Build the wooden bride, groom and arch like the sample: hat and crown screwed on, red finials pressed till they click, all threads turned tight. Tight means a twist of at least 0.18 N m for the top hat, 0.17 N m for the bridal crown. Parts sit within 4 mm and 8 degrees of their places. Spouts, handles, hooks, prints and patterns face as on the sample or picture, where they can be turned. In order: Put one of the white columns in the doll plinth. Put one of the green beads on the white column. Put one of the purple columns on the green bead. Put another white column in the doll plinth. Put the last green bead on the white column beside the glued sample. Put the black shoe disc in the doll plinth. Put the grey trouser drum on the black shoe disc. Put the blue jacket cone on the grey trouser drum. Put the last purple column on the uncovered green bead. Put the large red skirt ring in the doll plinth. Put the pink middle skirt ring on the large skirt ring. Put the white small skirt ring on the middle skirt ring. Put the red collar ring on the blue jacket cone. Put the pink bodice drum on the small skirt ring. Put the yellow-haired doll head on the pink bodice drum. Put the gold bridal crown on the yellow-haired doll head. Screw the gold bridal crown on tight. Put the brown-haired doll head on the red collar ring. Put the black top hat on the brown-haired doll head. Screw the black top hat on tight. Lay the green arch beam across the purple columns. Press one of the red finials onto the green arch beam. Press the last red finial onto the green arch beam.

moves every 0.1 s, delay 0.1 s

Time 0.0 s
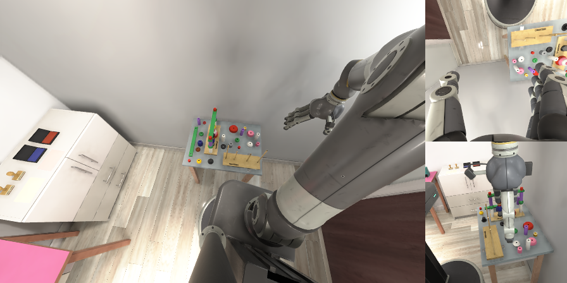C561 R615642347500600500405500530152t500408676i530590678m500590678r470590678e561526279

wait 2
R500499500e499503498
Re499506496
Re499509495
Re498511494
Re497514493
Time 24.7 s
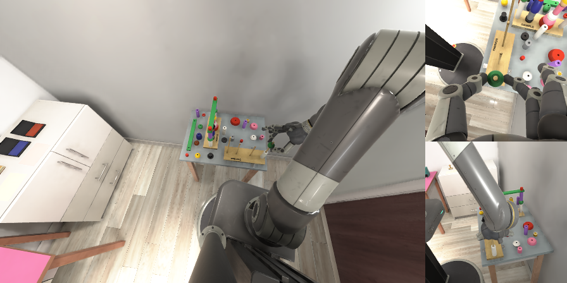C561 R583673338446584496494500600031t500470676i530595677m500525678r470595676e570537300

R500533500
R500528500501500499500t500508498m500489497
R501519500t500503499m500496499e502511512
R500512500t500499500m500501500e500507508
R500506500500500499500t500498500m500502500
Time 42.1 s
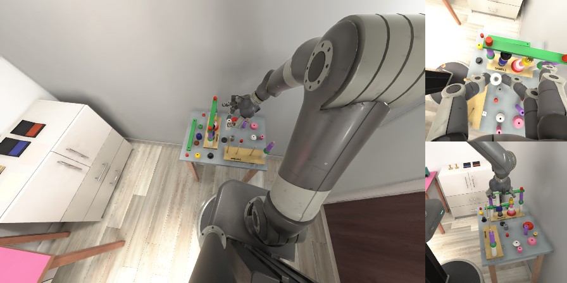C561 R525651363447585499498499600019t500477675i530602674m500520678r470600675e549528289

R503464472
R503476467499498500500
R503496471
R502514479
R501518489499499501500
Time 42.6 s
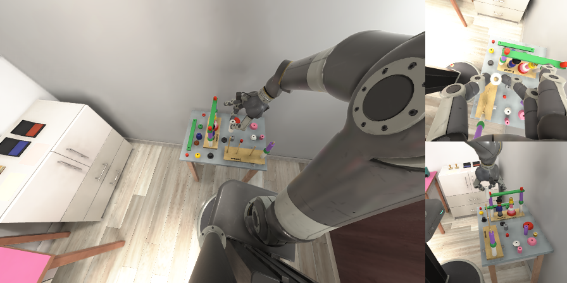C561 R527636348447585498495499600019t500477675i530602674m500520678r470599675e550522269

R500513496
R500506500
hold
hold
hold
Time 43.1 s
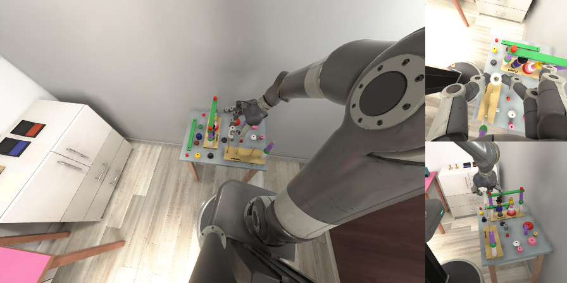C561 R527642344447585497494500600019t500477675i530602674m500520678r470599675e550522270

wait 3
R500503499501500500500
R500507499502500500500
R500509499
R500510500
R500516500
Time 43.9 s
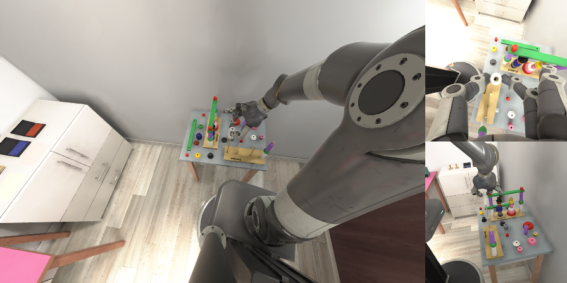C561 R527645344447585498494498600019t500477675i530602674m500520678r470599675e550523271

R500523500
R500531500
R500537500
R500539500
R501539500
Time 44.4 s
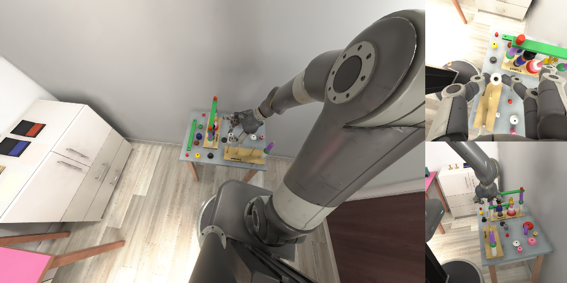C561 R527659344447585498494499600019t500477675i530602674m500520678r470599675e550526282

R501539500e499515533
R500539499
R500540499
R501539500
R501535500
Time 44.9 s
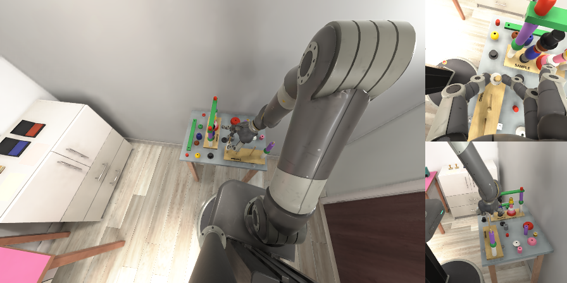C561 R527682344447584498494499600019t500477675i530602674m500520678r470599675e552535302

R500530500501499499500t500508497i500505497m500487495
R500519500501497499500t500503499i500502499m500496499
R500509500500497500500t500499500i500501500m500501500
R500502500500498500500t500498500m500502500
Rt500496500m500503500
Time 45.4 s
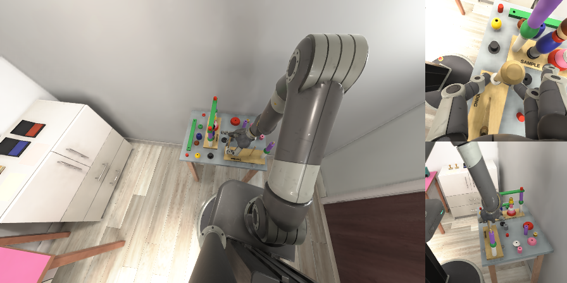C561 R527695344447585496491498600021t500477675i530603673m500521678r470599675e554544313

Rt500495500i500499501m500504500
R500500500t500494500i500511493m500506500r500512492
Rt500496500i500512492r500518488
R500499500t500496500i500517488m500504500r500519487
R500492500t500493500i500511491m500507500r500515489
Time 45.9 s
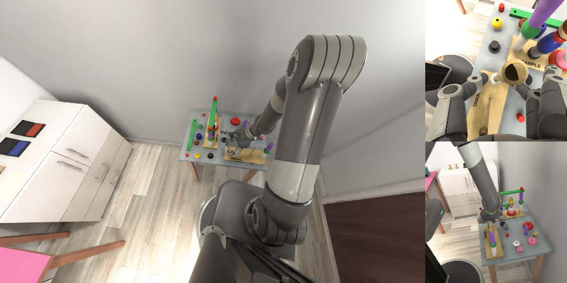C561 R527696344447585496490498599033t500470675i530609670m500527678r470608670e554544313

R500483500i500506495r500509493
R500471499i500505496r500506495
R500459500i500504496
R499452500i500505496
R496450501500499499500i500506495
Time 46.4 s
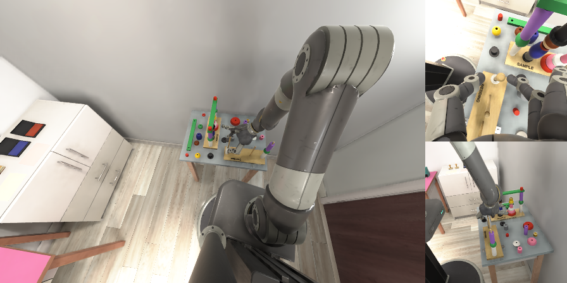C561 R527683344447585497490498600046t500464675i530619662m500534678r470624658e552536303

R485454506500498497500
R473460511500497495500i500503497
R465465515500495493500
R462469519500494491500i500502498
R460478524501494490500
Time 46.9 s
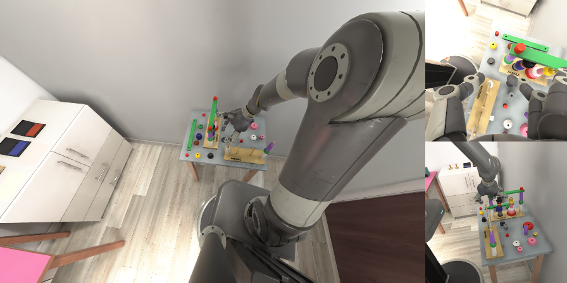C561 R517659349454589495486498599047t500464675i530622659m500534678r470624657e546526283

R459486528502494490500i500504496
R460492532502494489500e474510517
R462495536502494489500e470514522
R466502538503493490500
R472512538504493490500i500503497
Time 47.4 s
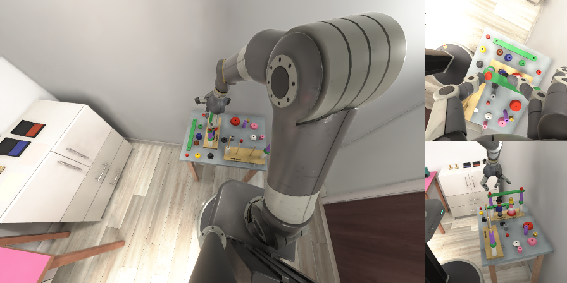C561 R495651365474596493474500597047t500464675i530622659m500534678r470624657e533530289

R478525534504495491500
R483536530503496493500i500503497
R487541529503496494500
R490543528503496494500
R492543526503496495500
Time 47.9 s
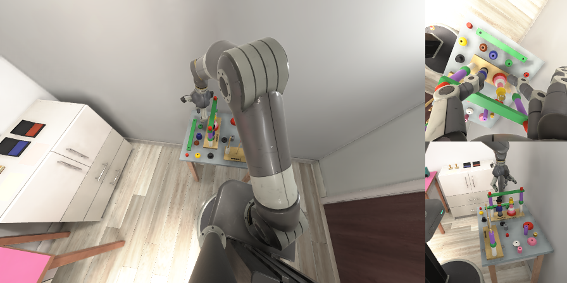C561 R483666383491600496464501593047t500464675i530621660m500534678r470624657e518545307

R494544524503497496500
R497547518503498497500i500503497
R499549511
R500544506502499500500
R501536504i500503497
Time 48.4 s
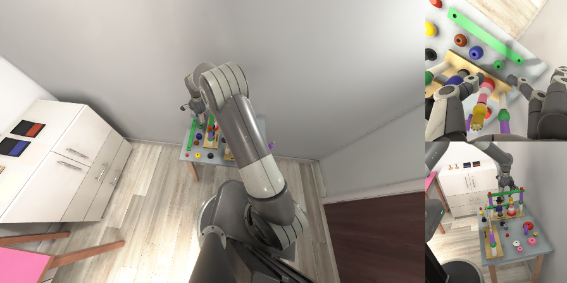C561 R479691394499600499459501591047t500464675i530620661m500534678r470624657e508564320

R501524503501500500500
R501515502
Ri500503497
hold
R500500499i500503497
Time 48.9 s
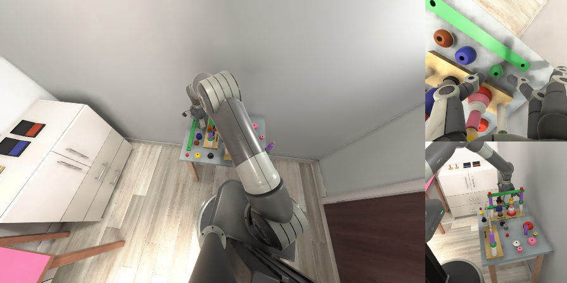C561 R479703396500600500459500591047t500464675i530619662m500534678r470624657e506572324

Ri500503497
R500500500i500503497
hold
Ri500505496
Ri500506495
R500501500
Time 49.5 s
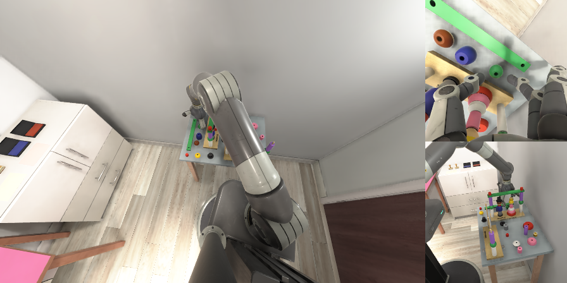C561 R479703396500600500459500591047t500464675i530616665m500534678r470624657e506572324

R500505500i500505496
R500510500i500505496e494507501
R500515501e494511503
R500518501t500503500i500504496m500496500e496512505
R501515500t500504500i500503497m500495500e498510505
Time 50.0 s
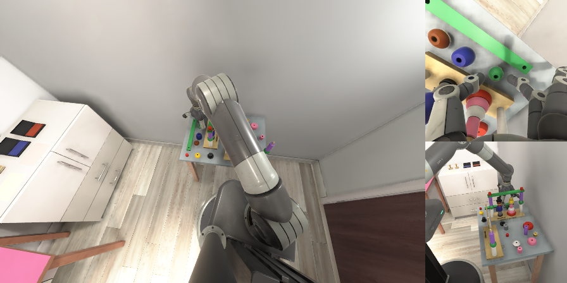C561 R479708396500600500459500591047t500464675i530622660m500534678r470624657e505575325

R501510500m500495500e499506503
R500504500t500504500m500495500e500503501
Rt500504500m500495500e500501500
Rt500504500m500495500
Rt500504500m500495500
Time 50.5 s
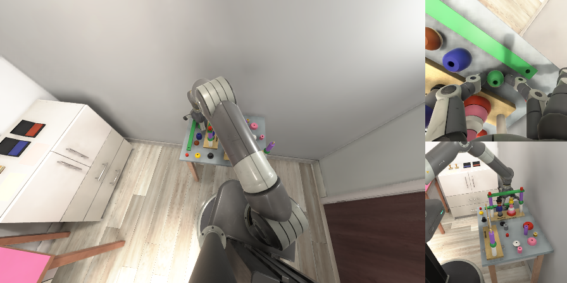C561 R479712396500600500459500591036t500468675i530625657m500527678r470624657e504578326

Rt500501500m500497499
R501495500t500504499i500495504m500491497r500497502
R501488500t500508498i500493506m500486495r500493506
R500477500t500509497i500493506m500486495r500493506
R500466500t500510497i500492506m500486496r500492506
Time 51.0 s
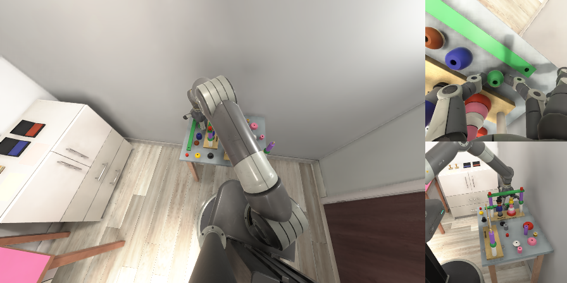C561 R479710396500600500459500591032t500469676i530621660m500525678r470621660e505576325

R500457499500500499500i500492506r500492506
R500452499i500492506r500492506
R501450498i500492505r500492505
R504450496499502500500i500492505r500492505
R507451492499504500500i500492505r500493504
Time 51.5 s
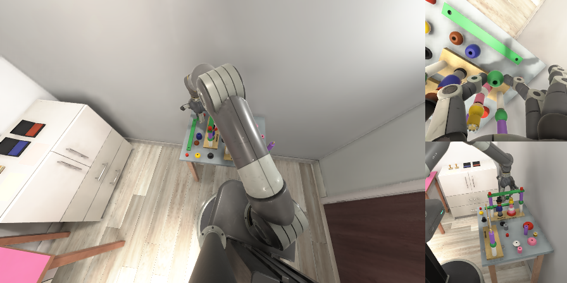C561 R480686396500600501459499591031t500470675i530610668m500524678r470610668e508562318

R510452489500505500500i500492505r500492504
R513455485500507500500i500492504r500493504
R517459481499509500500
R524468474499512499500r500495502
R529477467499515499500i500496501r500497501
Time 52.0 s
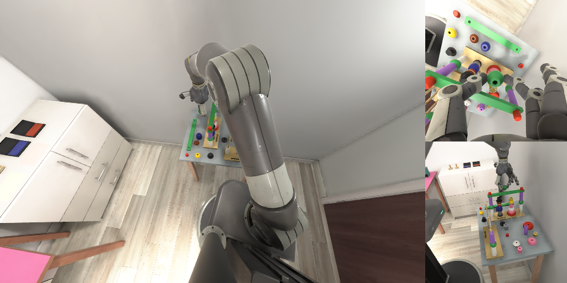C561 R486661389499600501470499595031t500470675i530598675m500524678r470599674e514546305

R531481464499516500500
R532483464499516500500i500498501r500498501
R532483464499516499500
R531483464499516499500
R532484464499517500500
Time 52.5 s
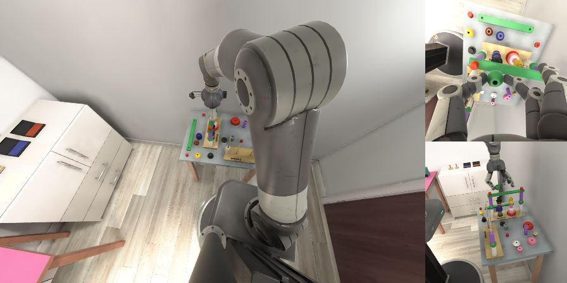C561 R503649370500600501500499600031t500470675i530595676m500524678r470595676e525531286

R533484464499517500500
R532484465499516499500
R530487466499516499500
R525499471498513500500
R519511479499510500500
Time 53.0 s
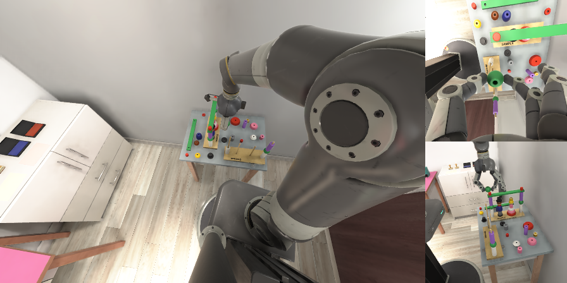C561 R520641350500600501531499595031t500470675i530595676m500524678r470595677e541522266

R511515489499506499500
R504511495
R501506499
hold
hold
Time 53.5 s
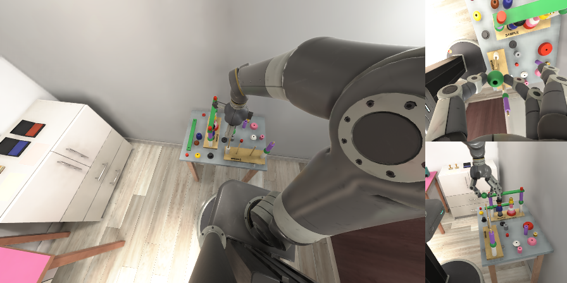C561 R526646344500600500540500592031t500470675i530595676m500524678r470594677e543521264

hold
hold
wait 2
R500508500
R500515501
R500520501499500499500
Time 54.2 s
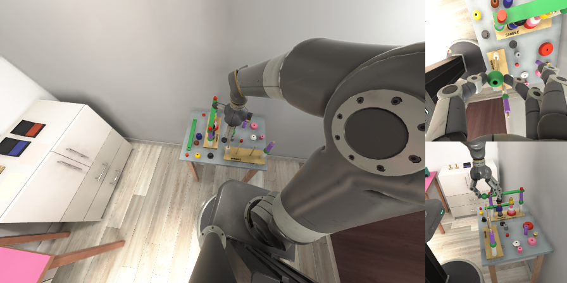C561 R526648344500600500540500592031t500470675i530595676m500524678r470594677e542522265

R500521501
R500517500
R500512500
R501510500
R500513500e491502508
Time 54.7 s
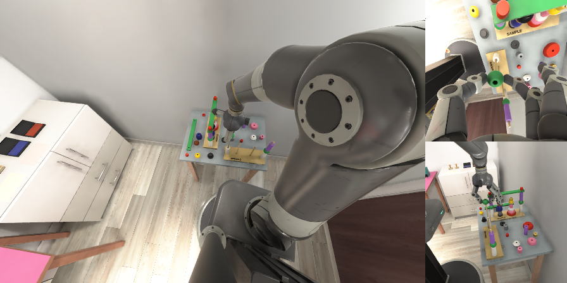C561 R526658345501600499540501592031t500470675i530595676m500524678r470594677e537523272

R500523500
R500533500
R501538500
R500539500
R500537499
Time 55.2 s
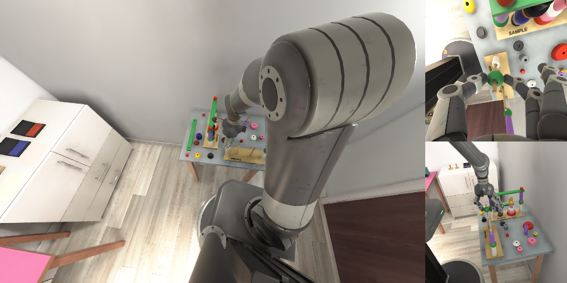C561 R526674345501600498540501592031t500470675i530595676m500524678r470594677e530528282

R501533499t500508498m500490497
R500523500t500503499m500496499
R500514500t500499500m500501500
R500506500t500498500m500502500
R500501500t500496500m500503500
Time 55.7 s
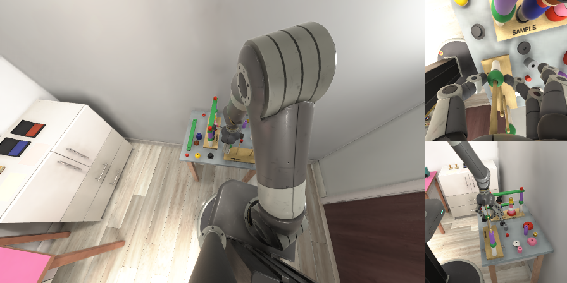C561 R526688344501600499540501592033t500469676i530595676m500526678r470594677e525534294

Rt500495500m500504500
Rt500495500i500515492m500506500r500515492
Rt500498500i500517491r500517491
Ri500517490r500517490
Ri500516489r500516489
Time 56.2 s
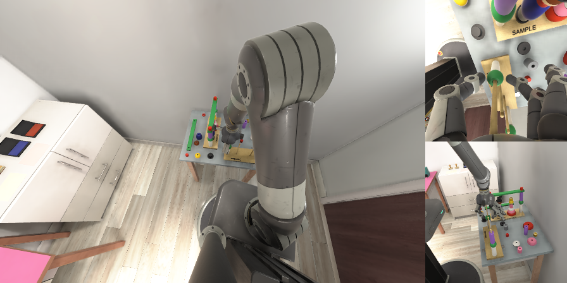C561 R526688344501600499540501592045t500464676i530608670m500532678r470608670e525534294

R500497500i500514490r500514490
R500494500i500511492r500511491
R500493500
R500494500i500502498r500503497
Rr500504496
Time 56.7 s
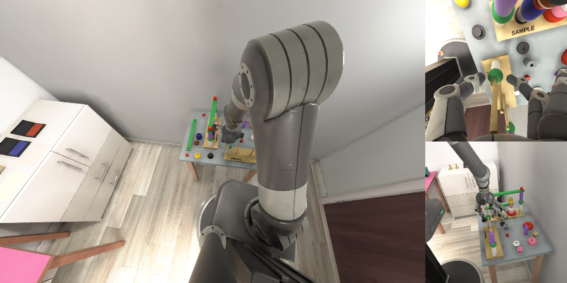C561 R526685345501600499540500592045t500464676i530623658m500533678r470621660e526533292

R500499500
hold
Rr500503497
Rr500505496
Rt500492503m500508502
Rt500473506m500527505r500504496
Rt500455504m500540503r500501499
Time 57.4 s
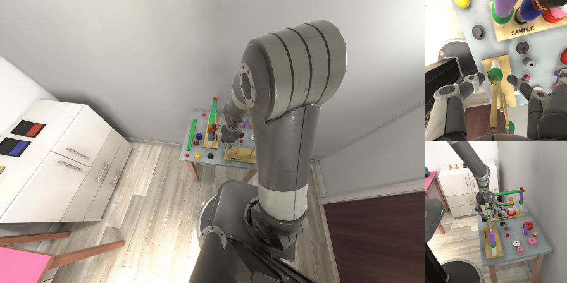C561 R526685345501600499540501592052t500461677i530624657m500537679r470625657e526533291

Rt500451498m500548498
Rt500465495m500535495
hold
Rt500490497
Rt500495498
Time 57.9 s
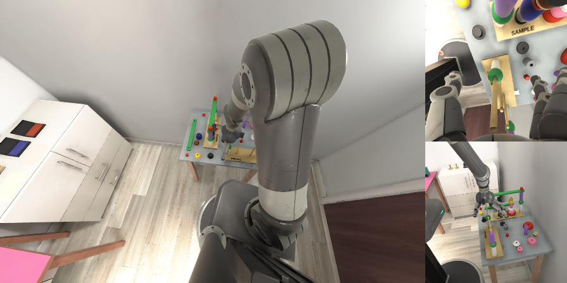C561 R526685345501600499540501592152t500411677i530624657m500589679r470625657e526533291

R500499500t500502499m500497500
R500493500t500512499m500488500
R499486501500501501500
R495480503t500510499m500490499
R490478505501502501500t500508499m500490499
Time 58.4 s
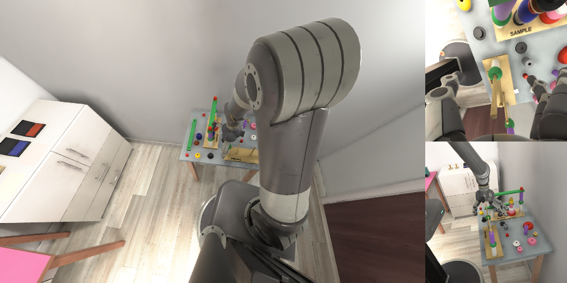C561 R525681345500600499541501591136t500419676i530624657m500579679r470625657e527531289

R485481509501503502500t500507500m500489500
R482486512501503503500t500506500m500488500
R483495517502504504500t500507500m500488500
R485503519503505505500t500507500m500488500
R490510520503505505500t500508500m500488500
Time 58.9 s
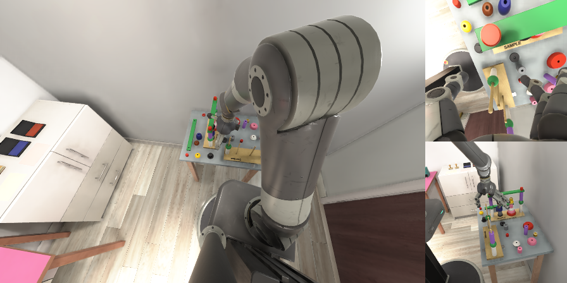C561 R516674352495600502546500589110t500428676i530624657m500562678r470625657e528529285

R497516520503505505500t500508500m500488500
R502519519503505505500t500509500m500488498e499511522
R506520517503504504500t500509500m500488493
R509521516503503503500t500509499m500488487
R512521515503503503500t500510499m500487484
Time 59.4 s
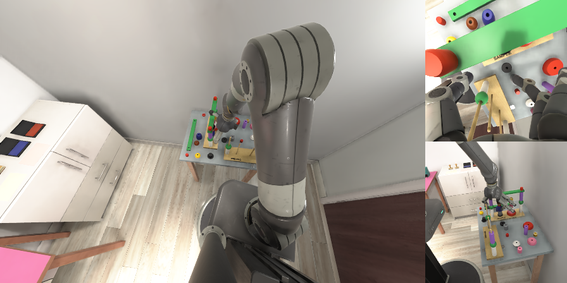C561 R516683362488599508554500584081t500439676i530624657m500543674r470625657e527535296

R513520514502503503500t500510500m500490489
R513520512502503503500t500510498m500497494
R511522510502503502500t500512490m500498498
R508524507t500512486
R504526503t500512484
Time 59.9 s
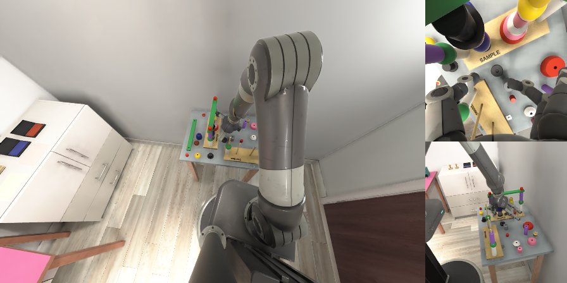C561 R522696369484598511558500581054t500455671i530624657m500532660r470625657e533542309

R501527500t500508494m500498500r500499501
R500527500t500500503i500497503m500495498r500496503
R500525500501500501500t500497503i500501499m500500501r500499500
R500520500t500501496m500501500r500501499
R501513500t500503494i500501499
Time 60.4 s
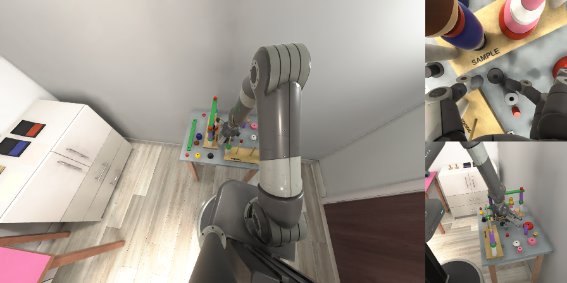C561 R523710370483598512558500581044t500462663i530623658m500530660r470622659e537552320

R500506499t500500498m500500499
Rt500501501i500500499m500495499r500497503
Rt500499500i500502498m500499500r500499500
Rt500502498i500501499m500497499r500497502
Rt500502498m500503501r500501499
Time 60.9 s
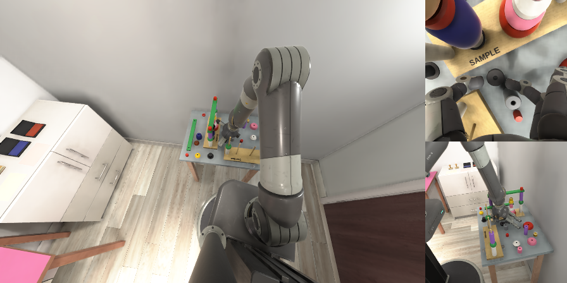C561 R523713370483598512558500581041t500464659i530620661m500528659r470623658e540554323

Rt500502499i500505496
hold
hold
R500504500
R499509500t500505500m500496500
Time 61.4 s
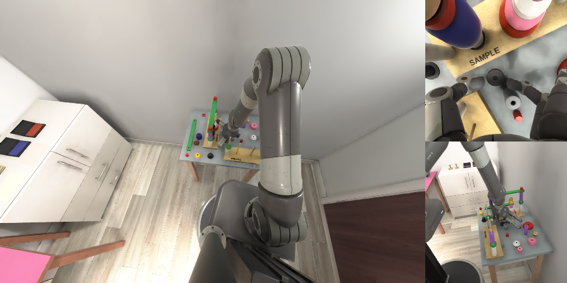C561 R523713370483598512558500581041t500466658i530624657m500531660r470624657e540554323

R499510500t500506500m500495500
R500507500m500495500
R501503500t500504500m500495500
R500501500t500498500m500499500
R500501500t500500499i500498502m500497499r500498502
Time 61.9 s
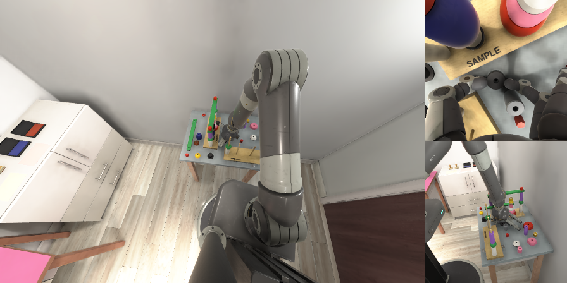C561 R523716370483598512558500581033t500470658i530625657m500527660r470624657e541557325

Ri500494505m500496498r500493506
R500500500t500503499i500493506m500496499
R500494500i500493506r500492506
R500486500i500492506r500492506
R500475500r500492506
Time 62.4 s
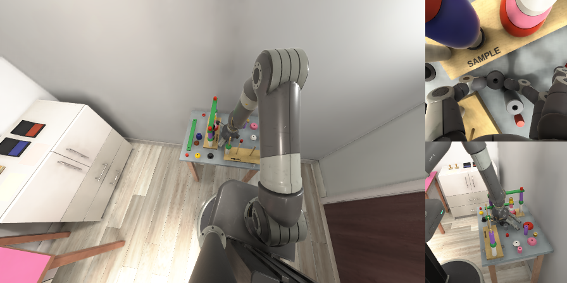C561 R522715370483598512558500581032t500470658i530618663m500526660r470617663e541556324

R501465500i500497502r500492505
R509459502500496499500i500496502r500494504
R519458504500491499500i500496503r500496503
R528467505499486500500i500495503r500497502
R533478505499483500500i500495503
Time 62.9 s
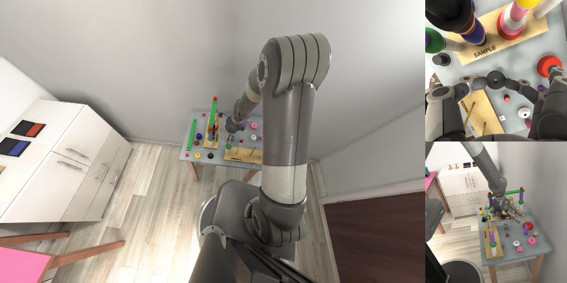C561 R528695371482598511550499586032t500470658i530610668m500526660r470608670e538544312

R532485505499481500500i500498501r500499500e518497497
R529487502499481500500i500498501r500499500
R525486500500482500500
R523486497500482500500
R519487495500481500500
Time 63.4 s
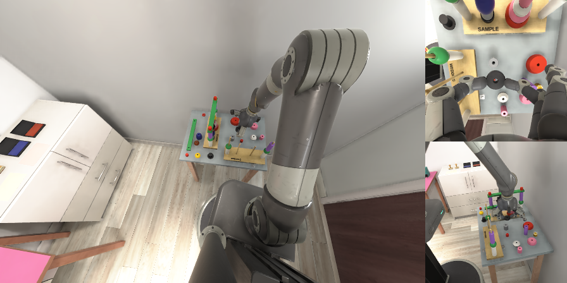C561 R544686372480598504517500599032t500470658i530606671m500526660r470605671e548540309

R515487493500481500500
R511487491499482500500
R509486489499482500500
R505487487500482500500
R502487485500482500500
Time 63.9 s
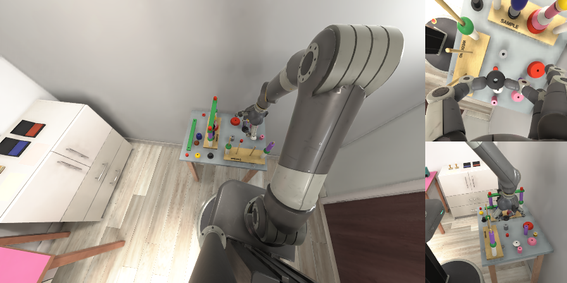C561 R551678367479598496480500598032t500470658i530606671m500526660r470605671e554537304

R498486482499481499500
R495486480499481499500
R491487477500482500500
R489487475500482500500
R486486474499482500500
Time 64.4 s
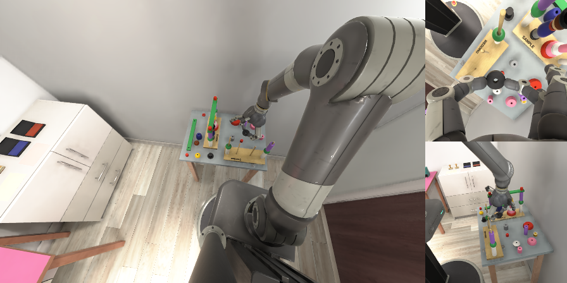C561 R549671355482598490447499585032t500470658i530606671m500526660r470605671e554532295

R482489473499482500500
R483502476499485500500
R487515481499489500500
R493518490499494500500
R497514497
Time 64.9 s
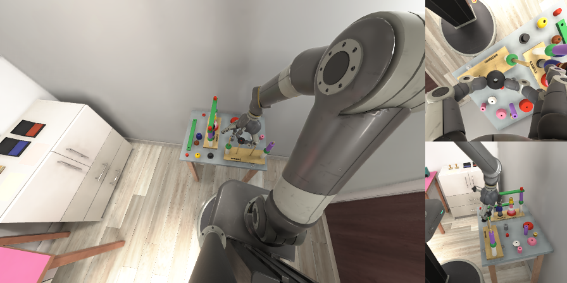C561 R541671343486598485425500567032t500470658i530606671m500526660r470605671e552528288

R500507500
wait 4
R500500500
hold
hold
R500501500501500500500
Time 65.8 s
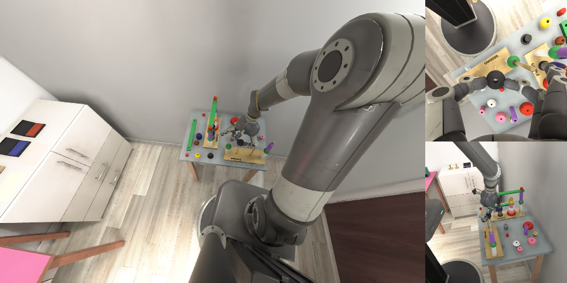C561 R541674343486598484425500567032t500470658i530606671m500526660r470605671e552529291

R500503500502500499500
R500506500
R499509499501500499500
R500512500
R500516500
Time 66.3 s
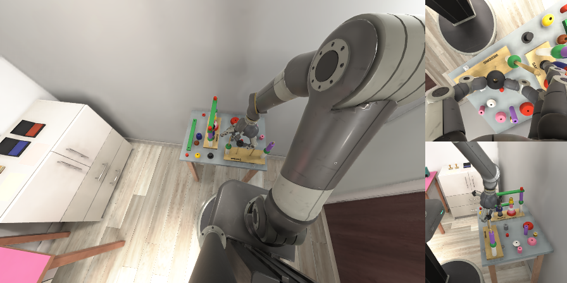C561 R540677342488598487425500567032t500470658i530606671m500526660r470605671e551530292

R500525500
R501534500500500501500
R501537500499500501500
R500536500499500501500e503521531
R500528500497500504500e508521527
